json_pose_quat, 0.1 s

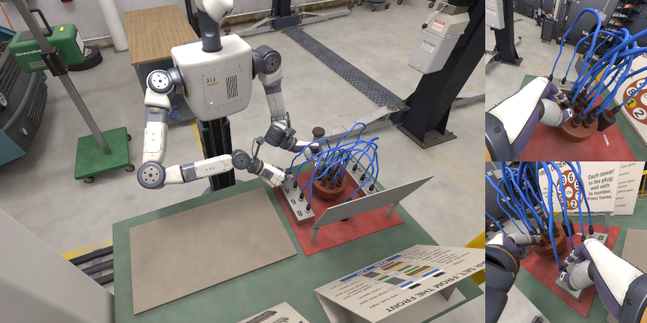R 450 135 85, -15 78 -61, 98 19 0, 2, tips 15 34 123, 16 58 126, 6 45 63, -10 43 56, -22 42 51. L 495 252 122, 83 12 -55, 11 -99 -5, 0, tips 17 -38 123, 15 -61 126, 6 -45 63, -10 -43 56, -22 -42 51. Base. Camera 1010 -290 902, -63 26 -73, 41 91 -4
{"right": {"position": [0.450, 0.135, 0.085], "rotation": [0.340, -0.573, -0.691, -0.281], "gripper": 0.002, "thumb": [0.015, 0.034, 0.123], "index": [0.016, 0.058, 0.126], "middle": [0.006, 0.045, 0.063], "ring": [-0.010, 0.043, 0.056], "little": [-0.022, 0.042, 0.051]}, "left": {"position": [0.495, 0.252, 0.122], "rotation": [0.047, -0.879, -0.037, -0.473], "gripper": 0.000, "thumb": [0.017, -0.038, 0.123], "index": [0.015, -0.061, 0.126], "middle": [0.006, -0.045, 0.063], "ring": [-0.010, -0.043, 0.056], "little": [-0.022, -0.042, 0.051]}, "base": [0.000, 0.000, 0.000]}

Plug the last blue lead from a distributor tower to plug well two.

{"right": {"position": [0.452, 0.135, 0.086], "rotation": [0.339, -0.573, -0.691, -0.282], "gripper": 0.000, "thumb": [0.017, 0.050, 0.118], "index": [0.019, 0.039, 0.119]}, "left": {"position": [0.495, 0.253, 0.123], "rotation": [0.047, -0.878, -0.038, -0.475], "gripper": 0.001, "thumb": [0.018, -0.054, 0.117], "index": [0.018, -0.042, 0.119], "ring": [-0.010, -0.042, 0.056], "little": [-0.021, -0.042, 0.051]}}
